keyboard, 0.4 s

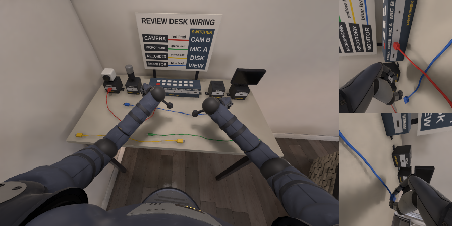R 316 528 414, 69 71 -13, 19 0 98, 7, tips 15 31 124, 16 61 125, 7 45 63, -10 41 57, -22 41 51. L -161 519 521, -70 70 12, -16 0 -99, 20, tips 15 -23 124, 15 -71 126, 7 -43 74, -10 -40 66, -21 -39 60. Camera 1428, 0 79 62, 100 0 0

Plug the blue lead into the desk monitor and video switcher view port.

R> d82 r7 s6 q2 x7 ring 0 1 -1 L> d60 f1 s3 q2
